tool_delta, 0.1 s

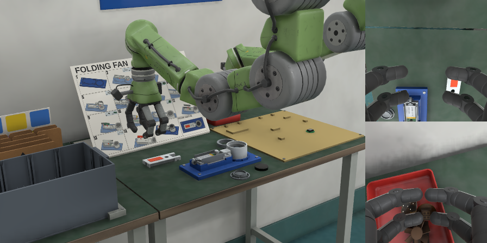R 135 493 1734, -18 79 59, 95 0 30, 2, tips 18 -11 129, 18 7 128, -18 12 131, -18 -12 131. L -107 417 1183, 0 100 0, -54 0 84, 45, tips 19 31 131, 18 -30 131, -18 -30 130, -18 30 131. Base. Camera 1327, -1 31 95, 100 3 0

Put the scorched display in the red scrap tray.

R490500512500500500501t500500500i500500500m500494497r500506497 L500500500500500500501t500500500i500500499m500500500r500500499 B500500500
